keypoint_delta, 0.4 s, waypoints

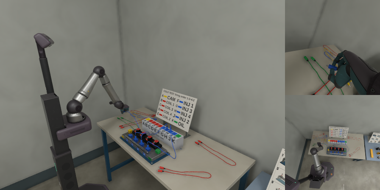R -228 764 1690, -4 95 30, 40 -27 88, 1, tips 18 36 106, 18 60 107, 7 45 63, -10 43 56, -22 42 51. Base. Camera 903, -1 32 95, 100 4 0

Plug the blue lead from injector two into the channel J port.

R453453435558492512539493506t500507496i501492496m500500501r500500500l500500500
